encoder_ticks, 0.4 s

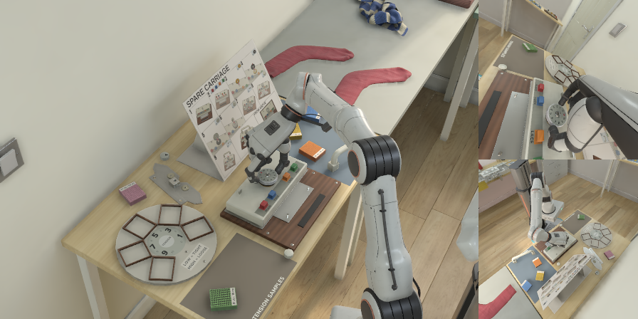R joints 64 30 79 4 105 -147, 418 -431 75, 2 5 -100, 73 69 5, 36, tips 21 27 166, 21 106 166, 9 64 89, -14 61 79, -31 59 72. Torso joints 331. Base. Camera 277 847 1391, 12 -71 -70, -98 -19 1
2773,2391,2948,2098,3237,372,36,21,27,166,21,106,166,9,64,89,-14,61,79,-31,59,72,331,0,0,2048

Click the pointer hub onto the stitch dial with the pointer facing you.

2773,2389,2943,2095,3244,374,40,21,25,172,21,108,172,9,63,94,-14,58,82,-31,58,74,331,0,0,2048
